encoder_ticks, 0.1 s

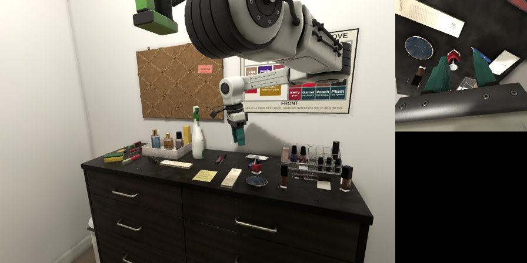R joints 32 82 -97 92 -106 88 -62, 810 110 136, 8 -12 -99, 83 56 0, 43. Torso joints 564. Base. Camera 16 -87 361, 88 43 -22, 43 -90 -5
2411,2979,948,3100,846,3046,1345,43,564,0,0,2048

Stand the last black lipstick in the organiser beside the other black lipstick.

2356,2941,986,3061,888,3035,1453,43,564,0,0,2048
